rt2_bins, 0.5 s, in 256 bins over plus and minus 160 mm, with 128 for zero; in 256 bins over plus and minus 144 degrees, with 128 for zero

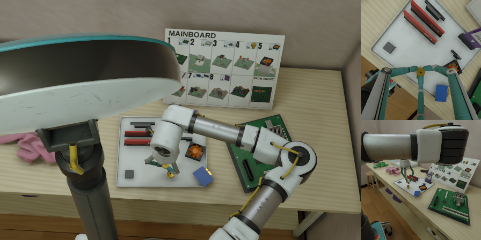R 447 -39 68, 16 4 -99, 35 -94 2, 18, tips 0 -15 198, 12 7 199, -15 9 199. Base. Camera -144 -150 1472, 48 6 -88, 17 -99 3

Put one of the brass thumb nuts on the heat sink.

0 182 52 145 121 114 140 250 128 128 128 128 128 128 128 128 128 128 128 128
